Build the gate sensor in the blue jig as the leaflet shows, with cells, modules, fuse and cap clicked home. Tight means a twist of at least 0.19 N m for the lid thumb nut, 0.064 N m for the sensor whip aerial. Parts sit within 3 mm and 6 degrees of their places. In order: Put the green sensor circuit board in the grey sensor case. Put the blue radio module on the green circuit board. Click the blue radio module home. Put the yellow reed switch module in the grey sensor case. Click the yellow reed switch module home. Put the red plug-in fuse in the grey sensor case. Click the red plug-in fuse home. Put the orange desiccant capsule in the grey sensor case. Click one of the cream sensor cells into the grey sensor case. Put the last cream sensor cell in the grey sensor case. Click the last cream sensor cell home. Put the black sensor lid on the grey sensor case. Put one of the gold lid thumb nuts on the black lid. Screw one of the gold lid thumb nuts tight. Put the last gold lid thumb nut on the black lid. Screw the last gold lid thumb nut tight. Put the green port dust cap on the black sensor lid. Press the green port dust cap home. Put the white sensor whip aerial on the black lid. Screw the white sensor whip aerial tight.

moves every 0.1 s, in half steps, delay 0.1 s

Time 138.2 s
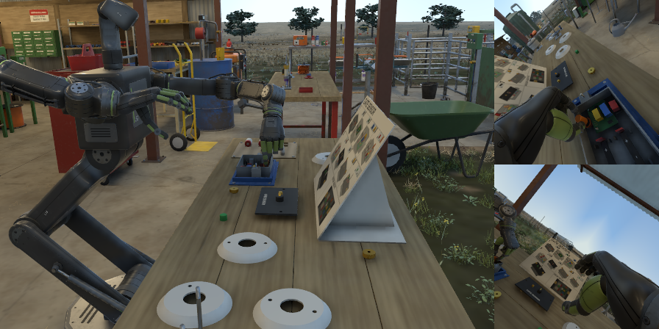C517 R455556519570571511570430510070t515505625i521589626m504589625r488590622l473591608e335518524 L515605598498600499507501600004t515466624i516441625m507455563r490457556l478458551e479557684

L501512504
L501512502
hold
L498502501
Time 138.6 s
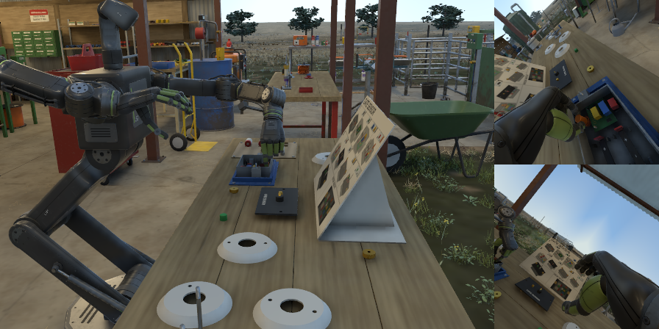C517 R455556519570571511570430510070t515505625i521589626m504589625r488590622l473591608e335518524 L515608599498600499507501600004t515466624i516441625m507455563r490457556l478458551e479559684

Lt503487496
L500498503
hold
hold
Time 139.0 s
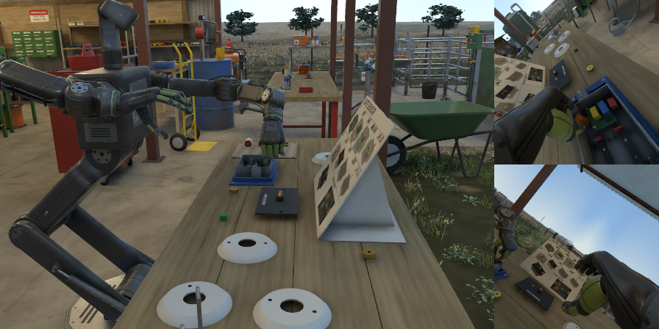C517 R455556519570571511570430510070t515505625i521589626m504589625r488590622l473591608e335518524 L515608599498600499507501600004t516466624i516441625m507455563r490457556l478458551e479559684

L500504503
L500510503
L498508501
L498502501
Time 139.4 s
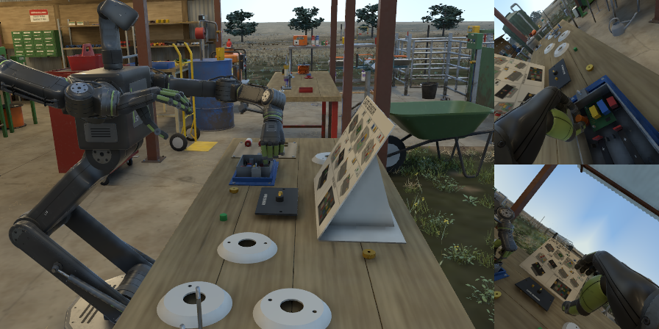C517 R455556519570571511570430510070t515505625i521589626m504589625r488590622l473591608e335518524 L515610599498600499507501600004t517466624i516441625m507455563r490457556l478458551e479560684

hold
hold
Lt501490497i501509497
Lt500497499i500503499
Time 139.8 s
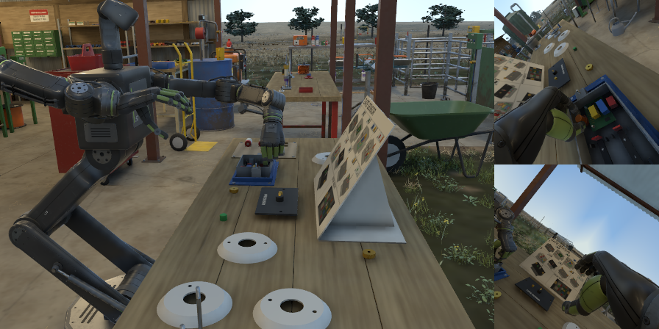C517 R455556519570571511570430510070t515505625i521589626m504589625r488590622l473591608e335518524 L515610599498600499507501600004t517466624i516441625m507455563r490457556l478458551e479560684

Lt500501500i500499500
Lt500503500i500497500
Lt500503500i500496500
hold
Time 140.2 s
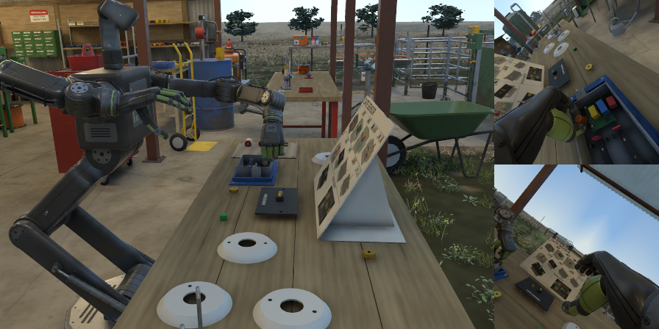C517 R455556519570571511570430510070t515505625i521589626m504589625r488590622l473591608e335518524 L515610599498600499507501600006t516468624i516439625m507455563r490457556l478458551e479560684

Lm500500502r500501502l500501501
Lt499501500m500502506r500503503l500502504
Lm500501504r500502506l500501503
Lm500501507r500501504l501501505
